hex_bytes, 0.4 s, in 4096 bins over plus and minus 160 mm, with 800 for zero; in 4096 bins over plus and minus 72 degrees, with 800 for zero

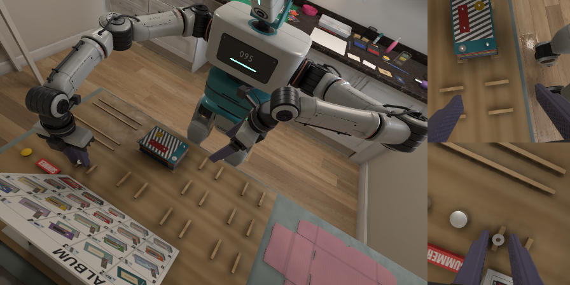R -292 656 349, -1 100 0, 97 1 -23, 30. L 150 521 386, -30 94 17, 48 -1 88, 109. Camera 684, 18 78 59, 97 -23 0

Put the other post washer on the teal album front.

7FA8057FC80080180DFFF800800800800800800260
